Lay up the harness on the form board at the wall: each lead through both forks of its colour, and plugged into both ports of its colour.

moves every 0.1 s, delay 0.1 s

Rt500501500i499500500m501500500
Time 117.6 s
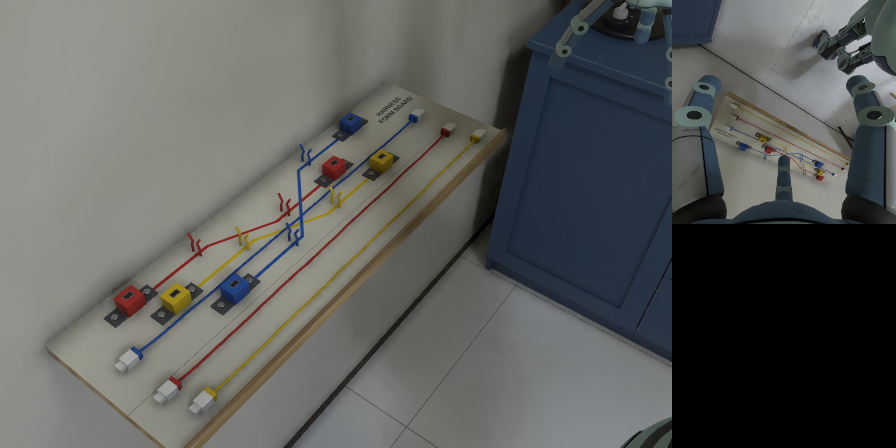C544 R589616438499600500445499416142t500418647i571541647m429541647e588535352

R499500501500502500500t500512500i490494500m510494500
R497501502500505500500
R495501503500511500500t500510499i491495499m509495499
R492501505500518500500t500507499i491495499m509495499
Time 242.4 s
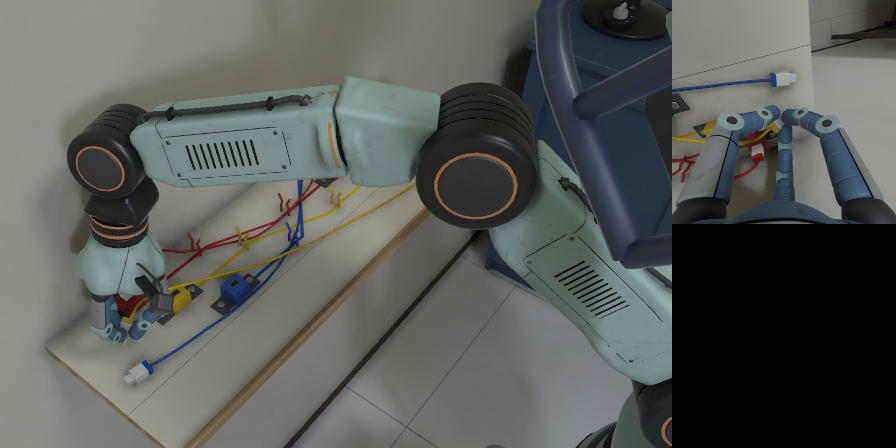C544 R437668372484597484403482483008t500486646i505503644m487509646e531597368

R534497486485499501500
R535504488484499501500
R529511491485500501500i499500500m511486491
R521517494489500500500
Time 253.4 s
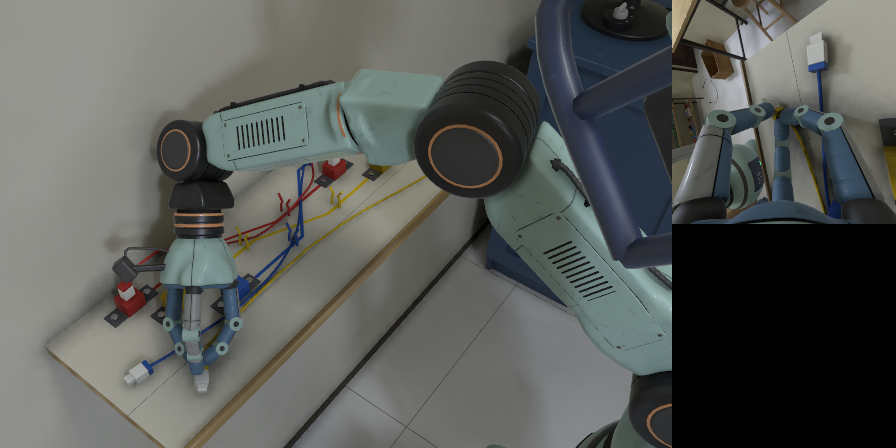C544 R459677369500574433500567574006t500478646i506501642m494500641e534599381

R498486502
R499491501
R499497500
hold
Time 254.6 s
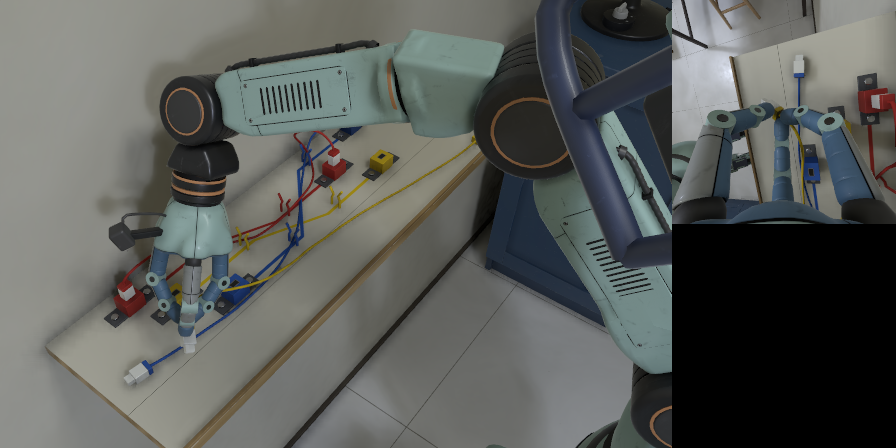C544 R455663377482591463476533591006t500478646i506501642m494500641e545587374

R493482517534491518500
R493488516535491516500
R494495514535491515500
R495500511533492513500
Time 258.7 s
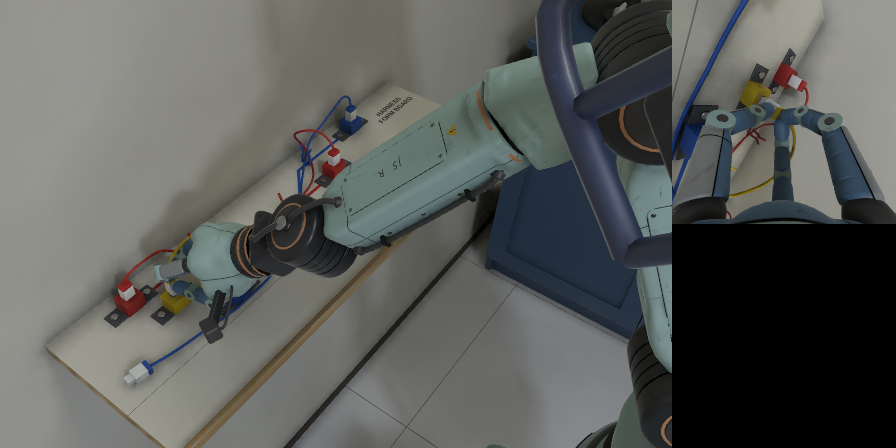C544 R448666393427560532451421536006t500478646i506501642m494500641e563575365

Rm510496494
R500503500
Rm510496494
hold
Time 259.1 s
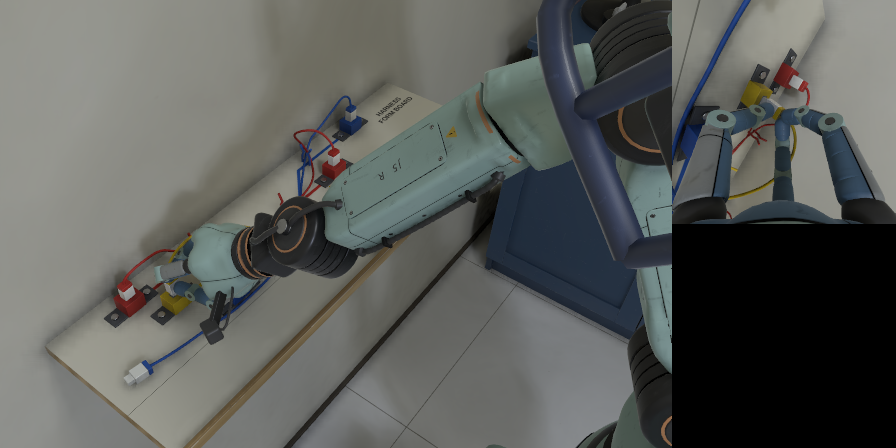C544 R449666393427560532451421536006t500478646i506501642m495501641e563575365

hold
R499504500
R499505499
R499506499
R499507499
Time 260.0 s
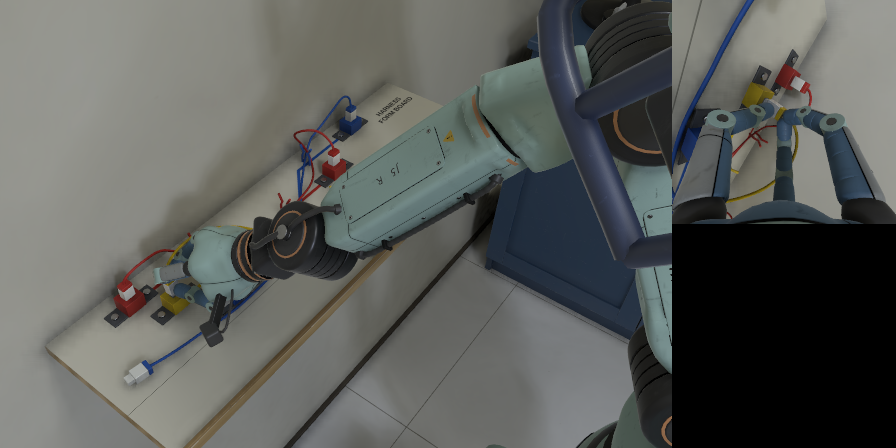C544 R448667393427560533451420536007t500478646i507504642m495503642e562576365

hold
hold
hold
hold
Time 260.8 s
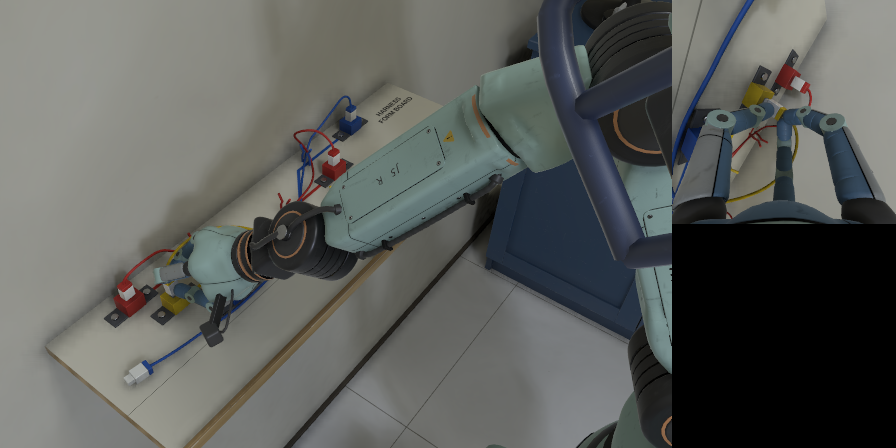C544 R448667393427560533451420536007t500478646i507504642m496503642e562576365

hold
hold
hold
hold
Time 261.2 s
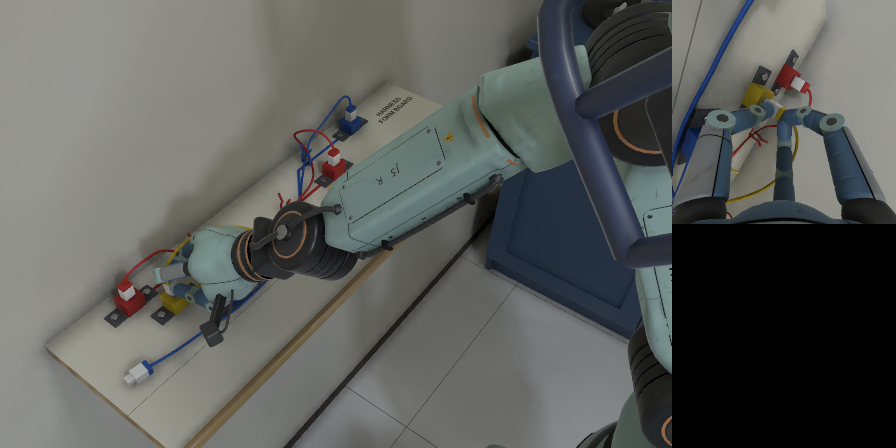C544 R448667393427560533451420536007t500478646i507504642m496503642e562576365

hold
hold
hold
hold
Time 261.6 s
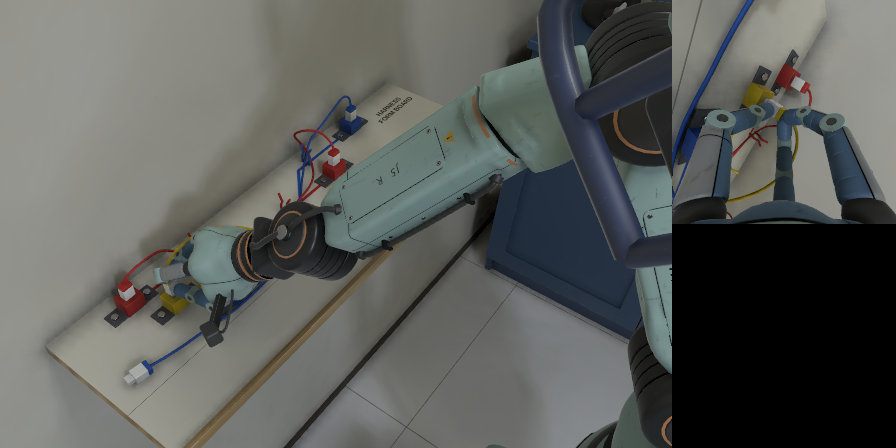C544 R448667393427560533451420536007t500478646i507504642m496503642e562576365

hold
hold
hold
hold
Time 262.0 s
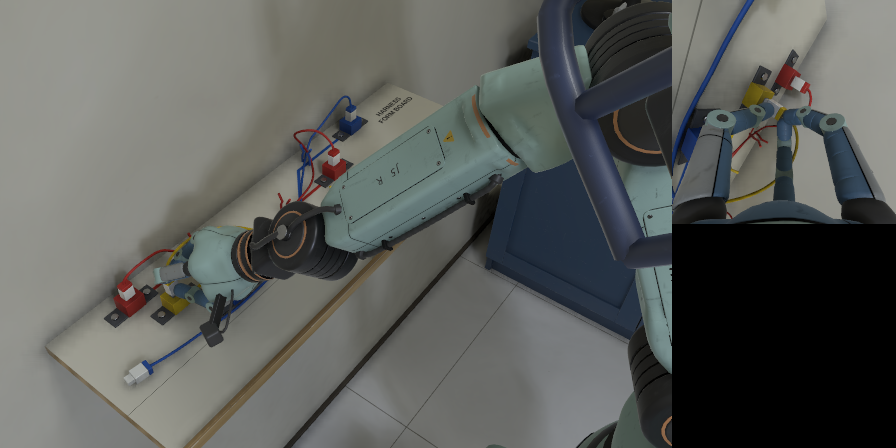C544 R448667393427560533451420536007t500478646i507504642m496503641e562576365

hold
hold
hold
hold
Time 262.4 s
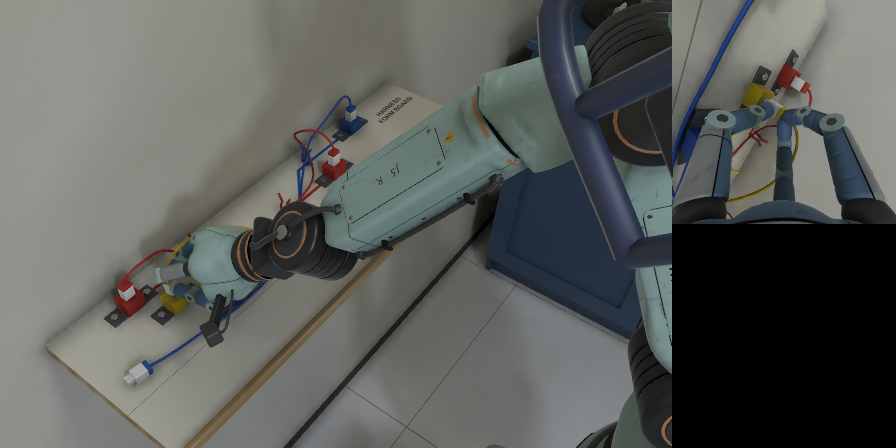C544 R448667393427560533451420536007t500478646i507504642m496503641e562576365

hold
hold
hold
hold
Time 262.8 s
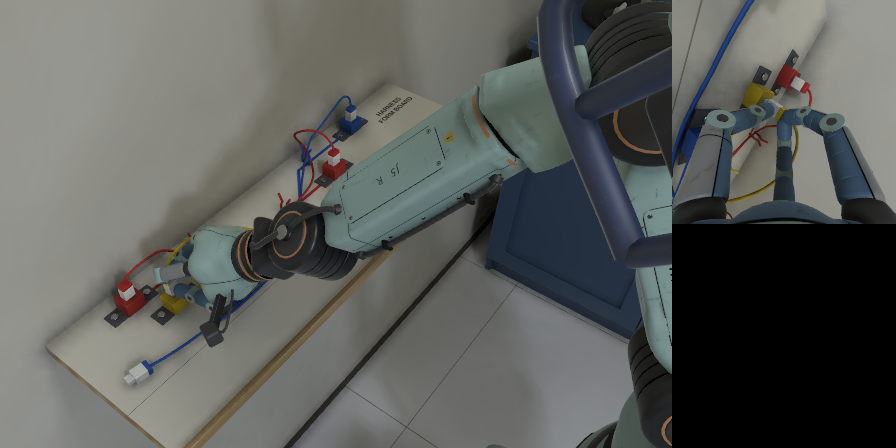C544 R448667393427560533451420536007t500478646i507504642m496503641e562576365

hold
hold
hold
hold
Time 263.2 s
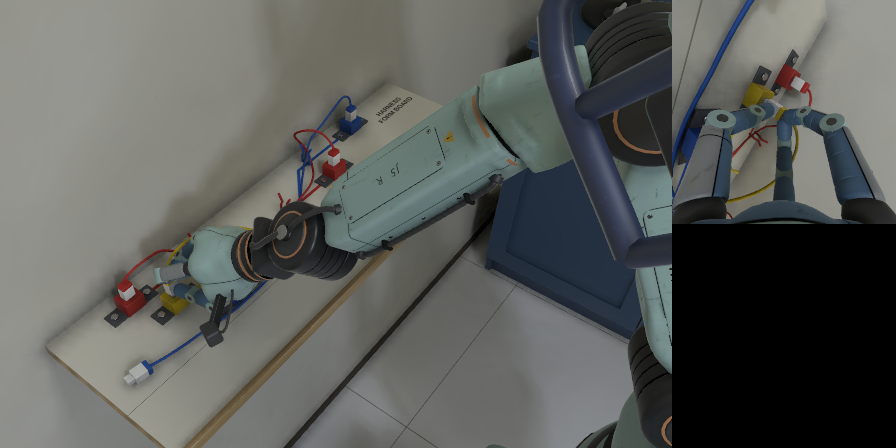C544 R448667393427560533451421536007t500478646i507504642m496503641e562576365

hold
hold
hold
hold
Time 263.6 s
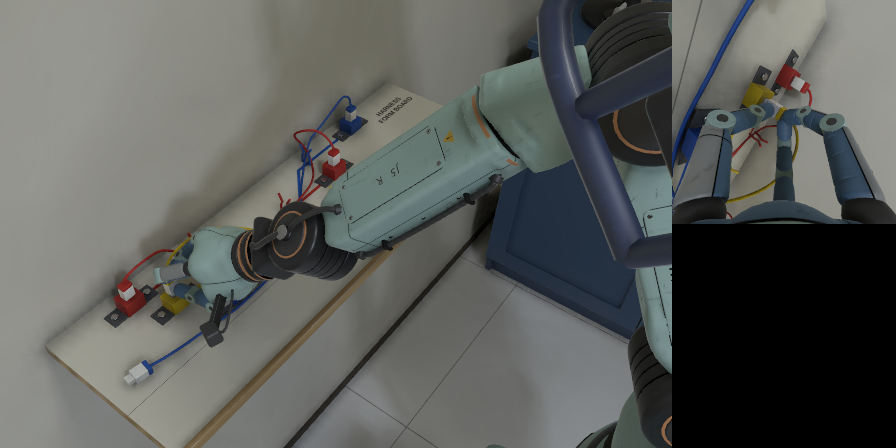C544 R448667393427560533451421536007t500478646i507504642m496503641e562576365

hold
hold
hold
hold
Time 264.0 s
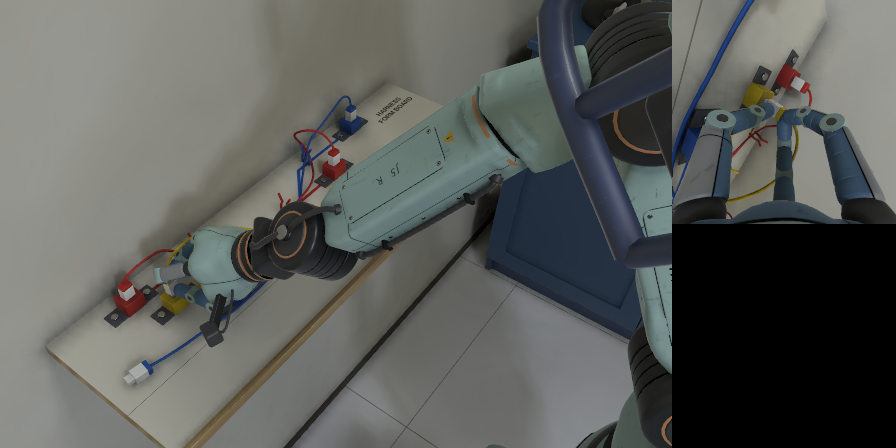C544 R448667393427560533451421536007t500478646i507504642m496503641e562576365

hold
hold
hold
hold
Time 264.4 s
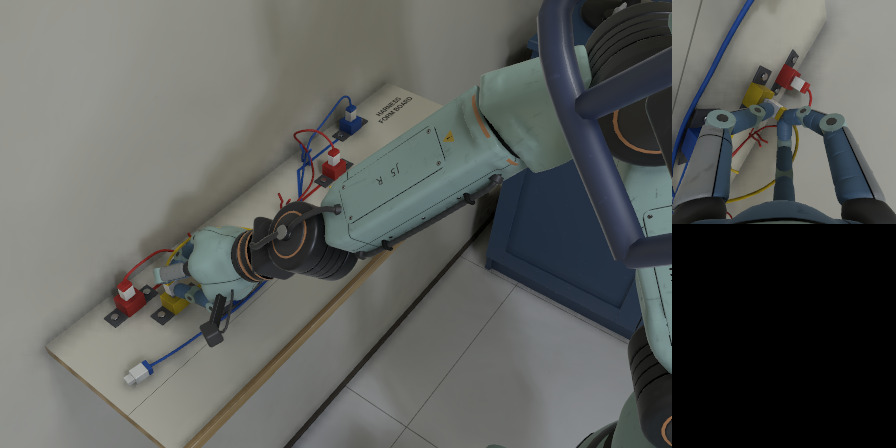C544 R448667393427560533451421536007t500478646i507504642m496503641e562576365

hold
hold
hold
hold
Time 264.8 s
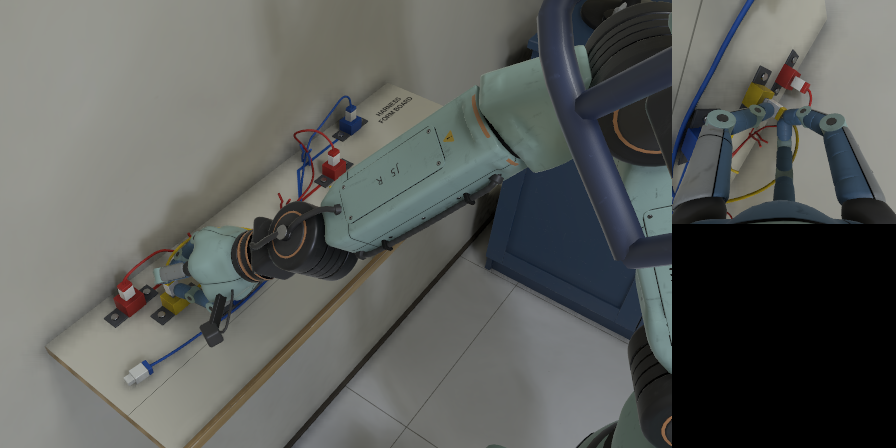C544 R448667393427560533451421536007t500478646i507504642m496503641e562576365

hold
hold
hold
hold
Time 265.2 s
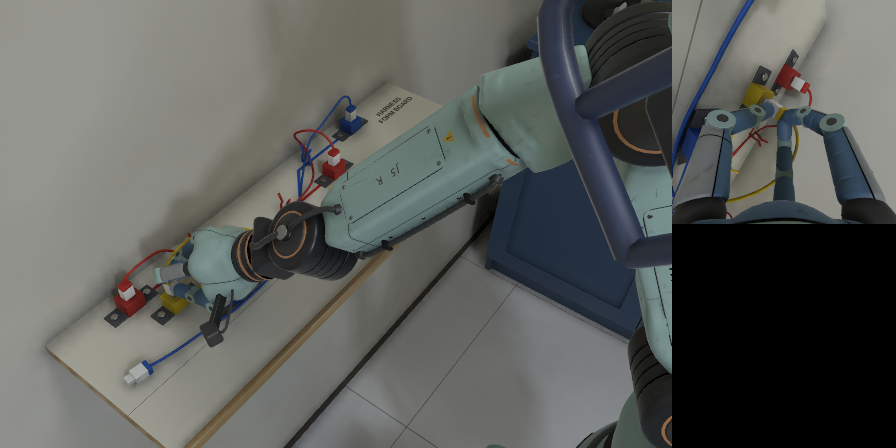C544 R448667393427560533451421536007t500478646i507504642m496503641e562576365

hold
hold
hold
hold
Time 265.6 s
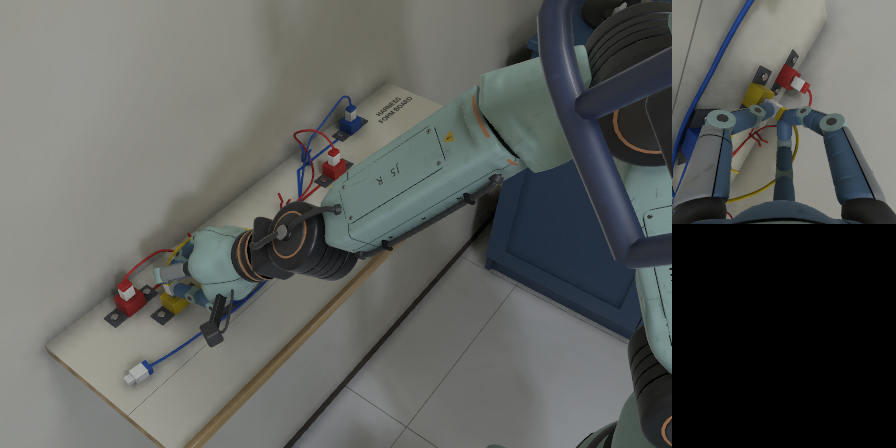C544 R448667393427560533451421536007t500478646i507504642m496503641e562576365

hold
R499504500499501499500
R499504501499502496500
R499503500498503493500
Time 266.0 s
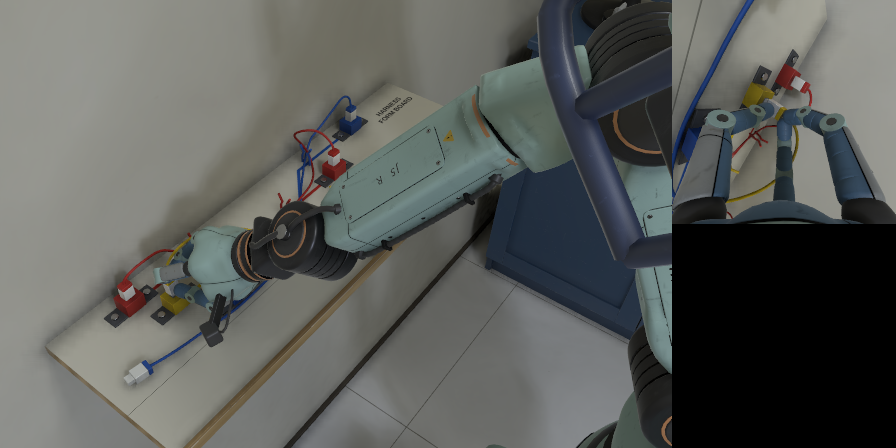C544 R448667393427560533451421537007t500478646i507504642m496503641e562576365

R499503498498504490500
R499503498498505489500
R500503498497506488500
R500503498497506488500
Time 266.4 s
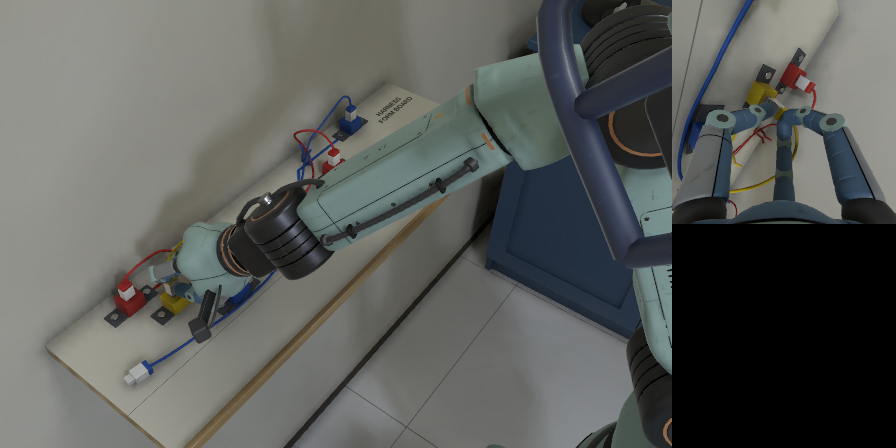C544 R448667393437569536445428541007t500478646i507503642m496503641e561576365

R499504498498505489500
R499504498498504491500
hold
R501505500499501497500
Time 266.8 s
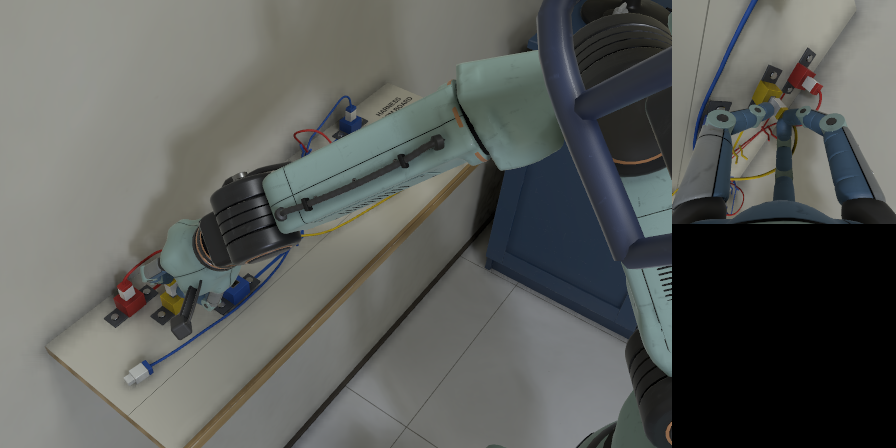C544 R449667393450578537438438548007t500478646i507503642m496503641e557578364

R501505500
hold
hold
R500505500
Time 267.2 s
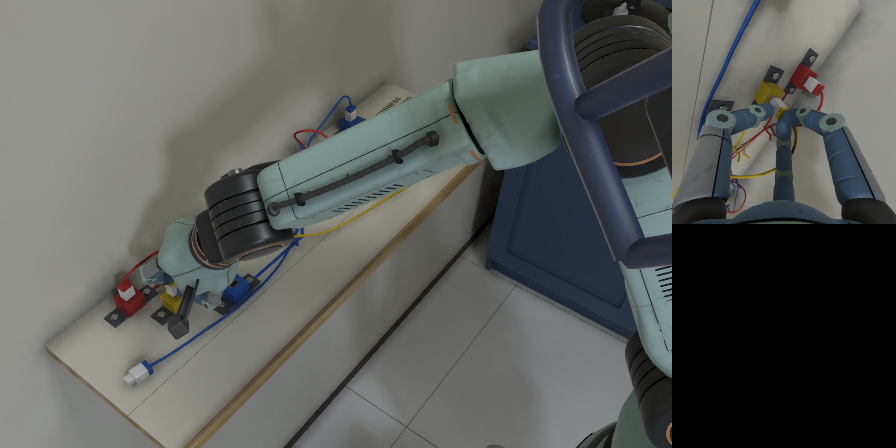C544 R449667393452579537437439549007t500478646i507503642m496502641e556578364

R500506500
R500508500
R500511500
R500513500
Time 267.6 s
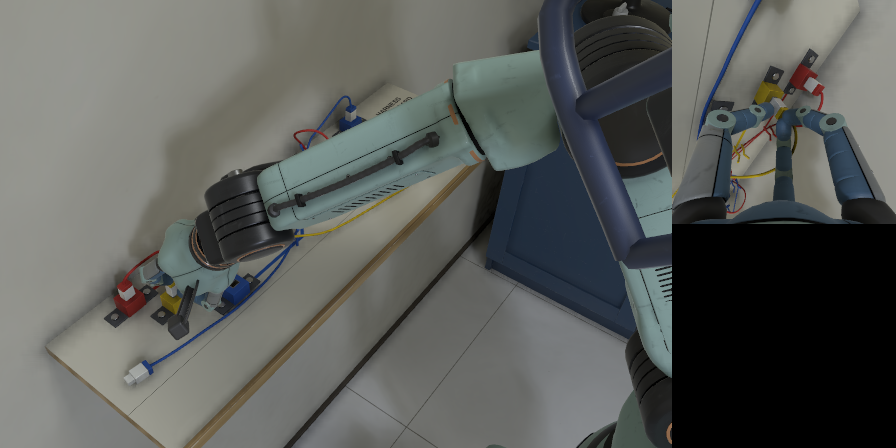C544 R449667392452579537437439549007t500478646i507503642m496502641e556578364

R499513501
R500514500500500499500
R499514501
R499514501
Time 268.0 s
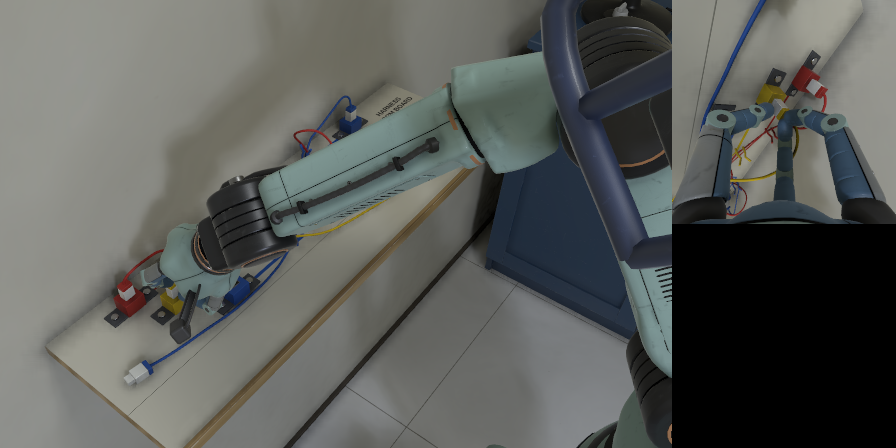C544 R449669392451579538438438548008t500478646i507505642m495505641e556578364

R499510501
R499504501
R499501501
R499501501
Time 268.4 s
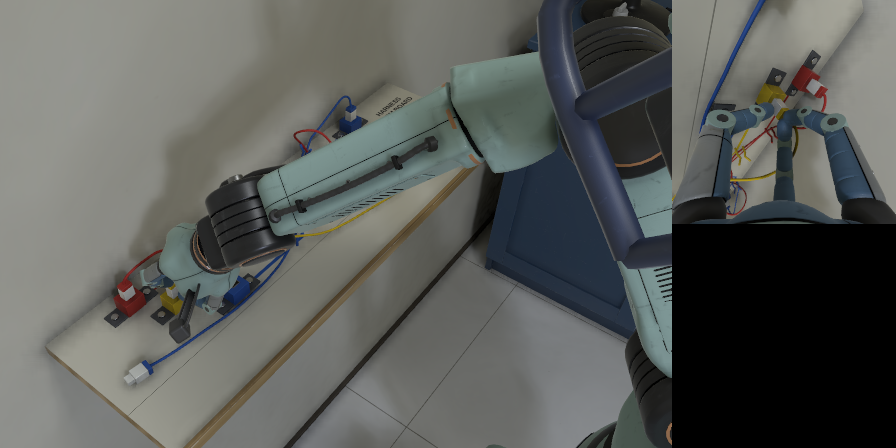C544 R449668392452579538437439549007t500478646i507503642m495503641e556578364

R500502500
Rm510495494
hold
Rt500497500i517513505m480513506
Ri520515506m476516507
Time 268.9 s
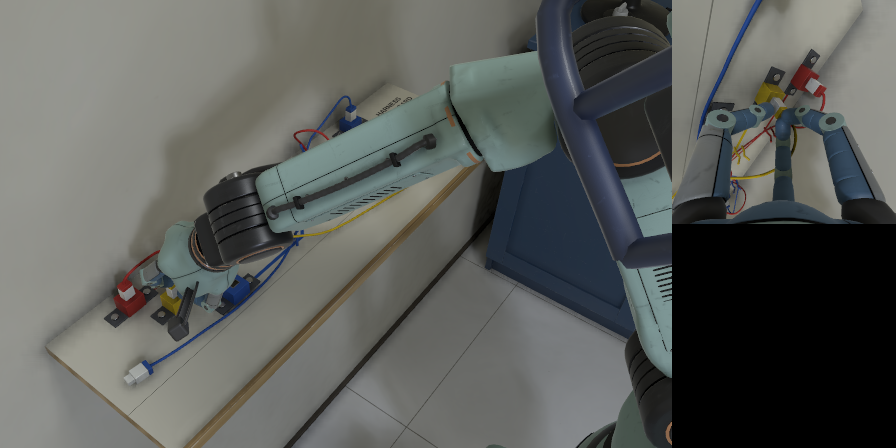C544 R449668393452579538437439549006t500478646i507502642m496501641e556578364

R500502500i522515505m474517506
R500500500i507504501m492505501
Ri498498499m502499499
Rm505496499
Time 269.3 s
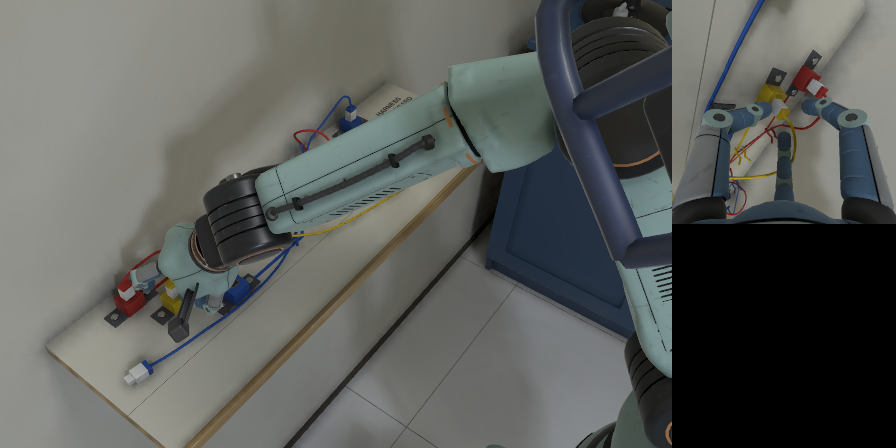C544 R449669393453580537437440549041t500475646i526516647m473516647e556578364

R502498498i496497500m504497500
R505496496
R510494493
R515490490
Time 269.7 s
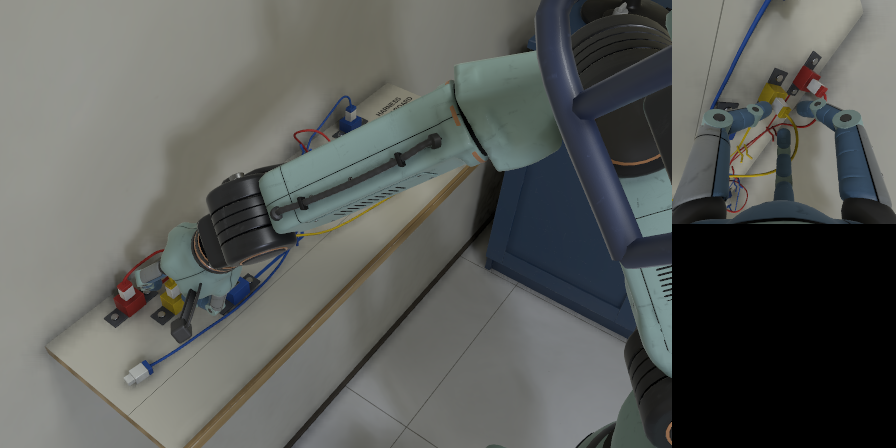C544 R450667391453580537437440549034t500475646i522513647m478512647e557578364

R521486488500499499500
R527483487501497497500
R531483490502495493500
R531484494504491490500
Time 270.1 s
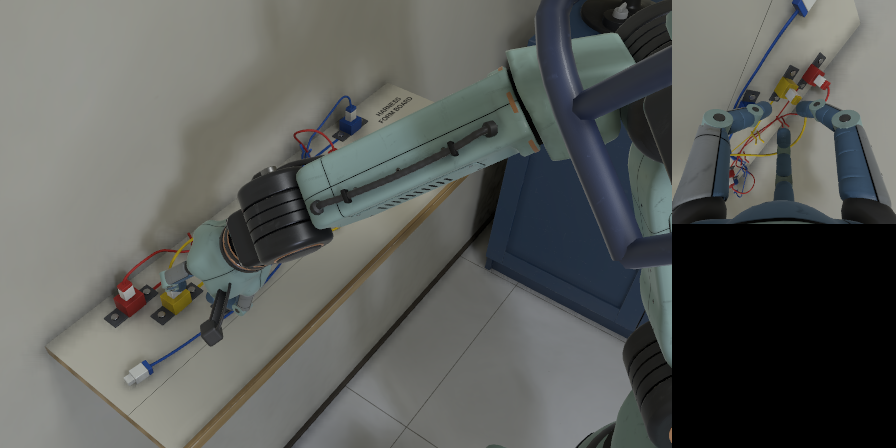C544 R461661386454581537434441546033t500475646i521512647m478512647e567574363

R530487500505487486500
R528491509505485483500
R529495521504484482500
R531500531504485483500
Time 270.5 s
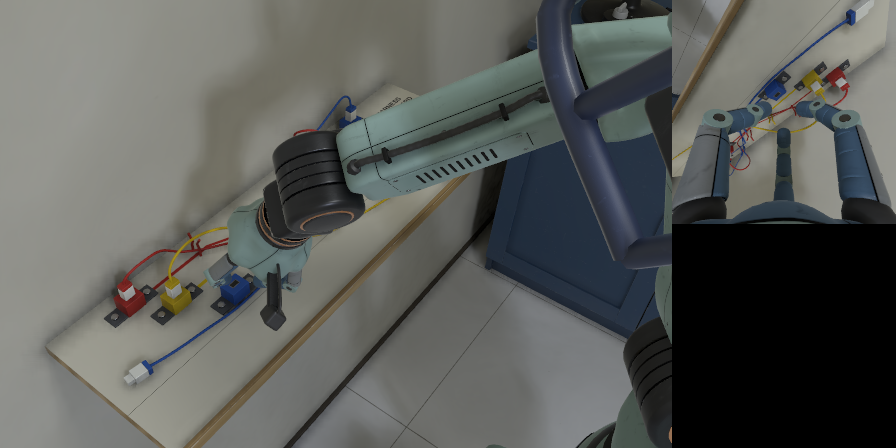C544 R474656388464587535415454526033t500475646i521512647m478512647e577571362

R535503539503486485500
R539503543503486486500
R542503545502486486500
R542503546502487487500
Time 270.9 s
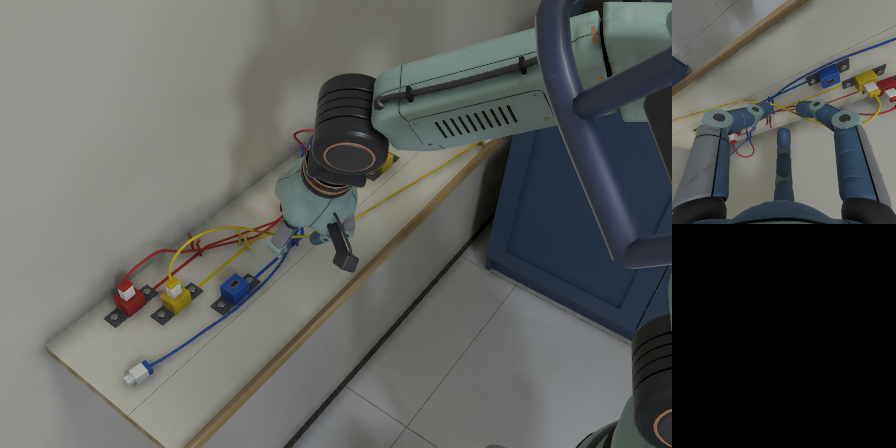C544 R490657405476592532404473504033t500475646i521512647m478512647e583570361

R542504547502487487500
R543504547501486487500
R541503546500486487500
R542503547501486487500
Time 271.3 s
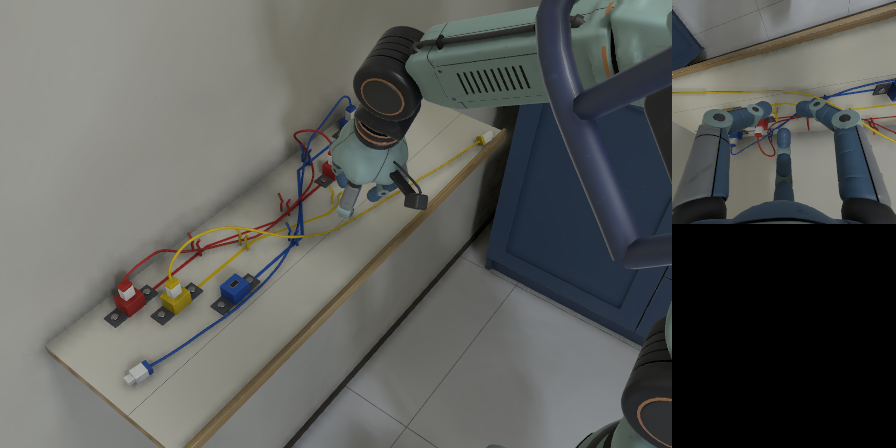C544 R509659425487595529402491484033t500475646i521512647m478512647e584569359

R542504546500486487500
R541504546500486487500
R541504547499486487500
R542504547499486487500
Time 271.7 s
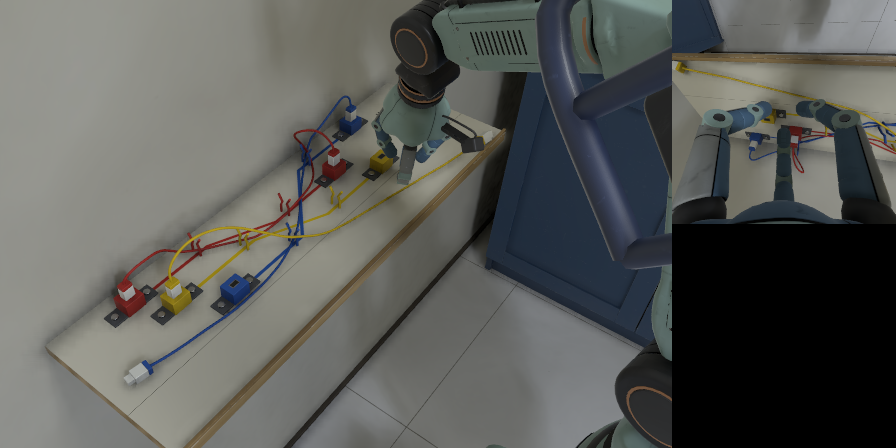C544 R527660446498597526408508463033t500475646i521512647m478512647e579570363

R541505546499486487500
R539506545498487488500
R537509543498487489500
R534512539498488489500
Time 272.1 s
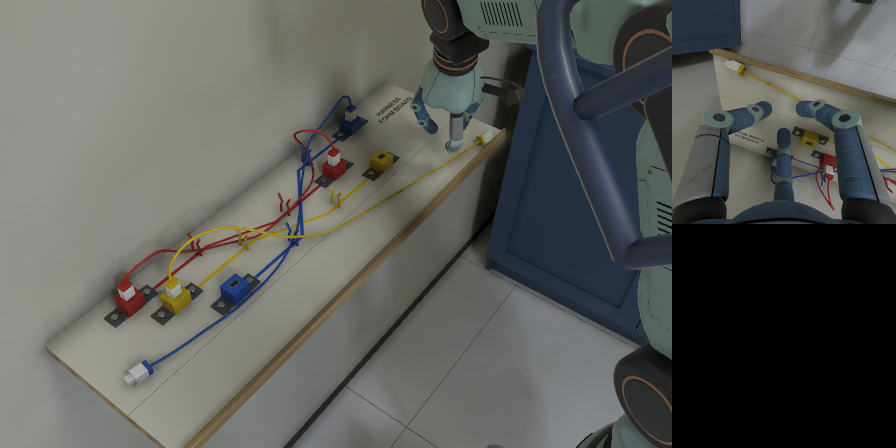C544 R545662465509597523420521444033t500475646i521512647m478512647e574574374

R527513531498490491500
R521514525498491492500
R515513518499493494500
R509509511499496496500
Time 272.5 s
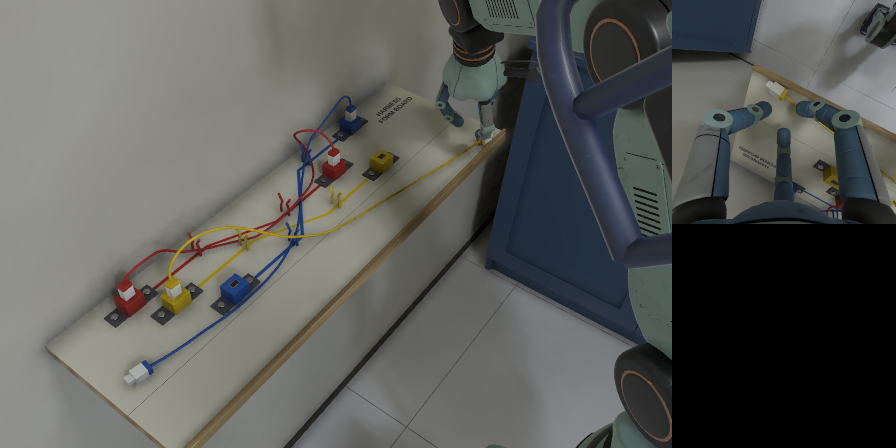C544 R557668478518596521432527432033t500475646i521512647m478512647e572578386

R505505506500498498500
hold
hold
hold
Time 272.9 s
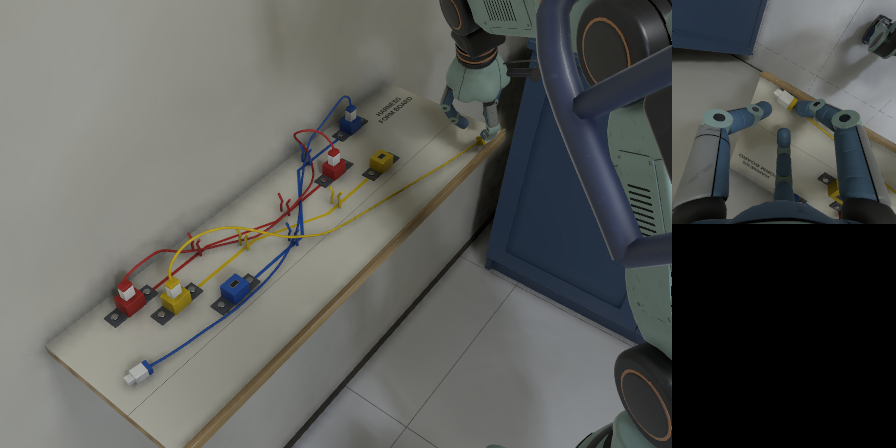C544 R559670480519596521435529430033t500475646i521512647m478512647e571580389

hold
hold
R504503501507498494500t500502500i496498499m504498499
R507505502513496488500t500507498i490494496m510494496
R508507501516495486500t500503499i495497498m505497498
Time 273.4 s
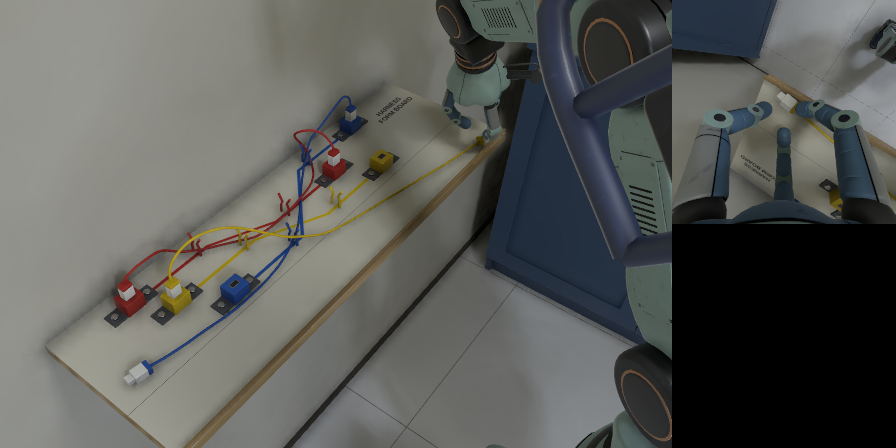C544 R560671481525593528438538431029t500477646i519511646m480511646e571579388

R507509502516495486500t500499501i502501501m498501501
R503510502511496491500m495503502
R499510503
R496507503
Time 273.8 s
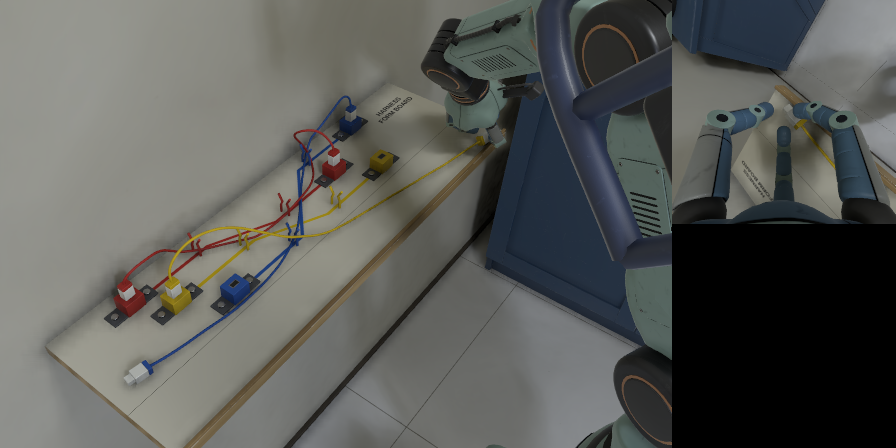C544 R562674482536581546450559436027t500477647i518510646m481511646e570578384

R495503504
R494501505
R494502505i501502500
R494502505
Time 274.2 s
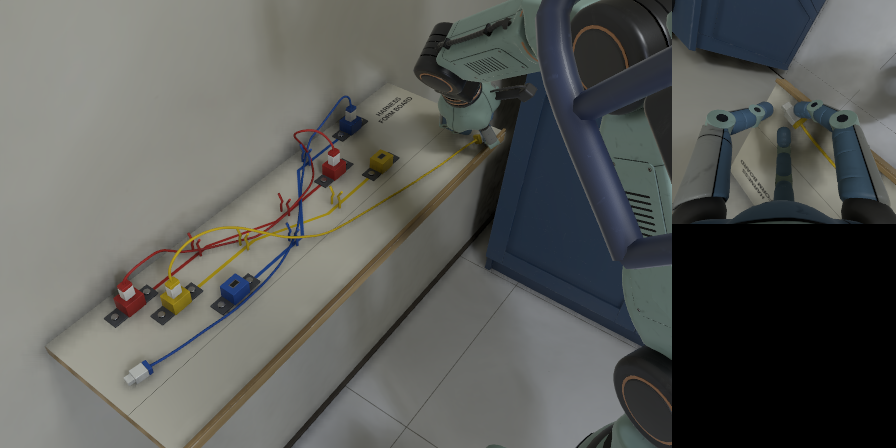C544 R560676484536581546450559436029t500477647i519510646m480511646e568580386

R494502505i500501500
R494501505
R495501504
hold
